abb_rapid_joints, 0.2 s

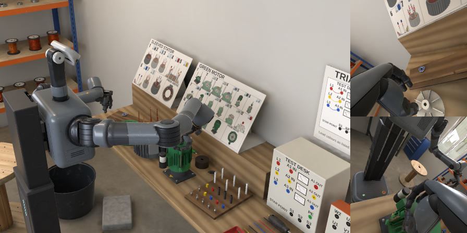R joints 80 64 -79 92 133 -81 -93, 520 -166 186, 1 1 -100, -65 76 0, 0, tips 18 33 107, 25 54 110, 6 44 63, -13 42 56. L joints -17 52 8 120 22 -79 61, 451 505 120, 0 0 -100, -70 -72 0, 36, tips 17 -20 123, 26 -73 125, 6 -73 125, -13 -40 67. Torso joints 661. Base. Camera -409 -1593 1292, 47 74 -48, 85 -53 0
T_ROB_R: MoveAbsJ [79.8,63.9,-79.2,92.3,133.0,-80.7,-92.5], vmax, fine, tool0;
T_ROB_R: g_MoveTo 0.0;
T_ROB_R: Set_thumb [17.6,33.4,107.3];
T_ROB_R: Set_index [24.5,53.7,109.5];
T_ROB_R: Set_middle [5.6,44.3,63.3];
T_ROB_R: Set_ring [-13.5,42.1,56.4];
T_ROB_L: MoveAbsJ [-17.0,52.3,7.5,120.1,21.7,-79.3,61.0], vmax, fine, tool0;
T_ROB_L: g_MoveTo 36.5;
T_ROB_L: Set_thumb [16.9,-20.3,123.5];
T_ROB_L: Set_index [25.9,-73.0,124.6];
T_ROB_L: Set_middle [5.6,-73.5,124.6];
T_ROB_L: Set_ring [-13.1,-40.4,66.7];
Set_torso [661.0];
Set_base [0.0,0.0,0.0];

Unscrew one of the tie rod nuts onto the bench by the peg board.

T_ROB_R: MoveAbsJ [82.7,55.2,-81.0,84.7,131.0,-95.1,-111.6], vmax, fine, tool0;
T_ROB_R: Set_thumb [18.6,44.4,103.0];
T_ROB_R: Set_index [23.5,42.9,102.2];
T_ROB_R: Set_middle [5.6,44.3,63.2];
T_ROB_R: Set_ring [-13.4,42.2,56.4];
T_ROB_L: MoveAbsJ [-16.8,52.3,7.4,119.8,21.9,-79.3,60.9], vmax, fine, tool0;
T_ROB_L: g_MoveTo 36.4;
T_ROB_L: Set_thumb [17.2,-19.9,123.5];
T_ROB_L: Set_index [26.0,-72.2,124.5];
T_ROB_L: Set_middle [5.6,-73.4,124.5];
T_ROB_L: Set_ring [-13.2,-40.5,66.2];
